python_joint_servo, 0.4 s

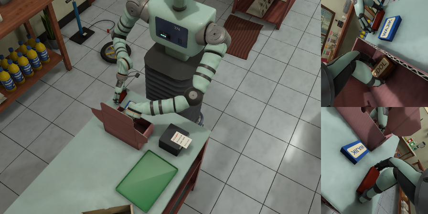R joints 2 32 -34 126 28 -90 67, 347 -167 814, 0 0 -100, 99 10 0, 81, tips 12 -13 102, 18 87 105, 3 79 105. L joints 62 19 -67 65 97 -62 -40, 495 -35 822, 19 8 -98, 19 97 12, 37, tips 13 -11 105, 18 -61 106, 4 -61 106. Torso joints 297. Base. Camera 1151 578 2180, -51 -30 -80, -53 85 2
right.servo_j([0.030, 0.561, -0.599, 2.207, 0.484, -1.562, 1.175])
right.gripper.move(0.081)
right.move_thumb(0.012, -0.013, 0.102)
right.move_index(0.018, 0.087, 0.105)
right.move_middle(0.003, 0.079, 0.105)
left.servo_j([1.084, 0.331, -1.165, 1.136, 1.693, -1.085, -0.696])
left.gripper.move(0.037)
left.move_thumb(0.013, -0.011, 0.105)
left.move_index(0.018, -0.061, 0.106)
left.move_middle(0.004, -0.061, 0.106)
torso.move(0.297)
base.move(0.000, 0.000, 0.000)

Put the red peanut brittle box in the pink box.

right.gripper.move(0.062)
right.move_thumb(0.013, 0.002, 0.107)
right.move_index(0.018, 0.076, 0.107)
right.move_middle(0.003, 0.076, 0.105)
left.gripper.move(0.020)
left.move_thumb(0.014, -0.026, 0.103)
left.move_index(0.018, -0.054, 0.104)
left.move_middle(0.004, -0.057, 0.104)
